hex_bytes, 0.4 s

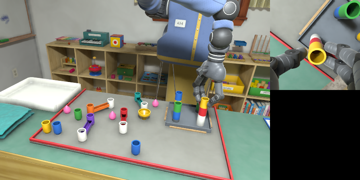R 315 400 728, -1 100 2, -41 -2 91, 32, tips 0 -27 176, 15 27 178, -15 28 178. Base. Camera 548, 1 44 90, 100 -3 0

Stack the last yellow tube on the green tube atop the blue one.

8778286DC800800800B368007E87FC80080D801800801801800800800
